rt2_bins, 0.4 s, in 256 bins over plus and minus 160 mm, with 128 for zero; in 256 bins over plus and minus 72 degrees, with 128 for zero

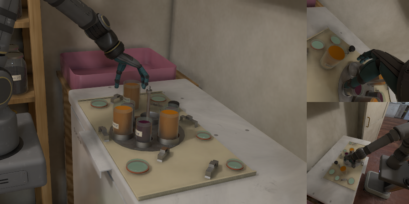R 486 179 122, 0 0 -100, 98 -22 0, 73, tips 12 -4 105, 18 82 105, 3 82 105. Base. Camera 71 -927 562, 38 84 -39, 92 -39 5

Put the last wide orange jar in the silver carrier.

0 141 164 139 128 128 129 23 128 128 128 128 128 128 128 128 128 128 128 128
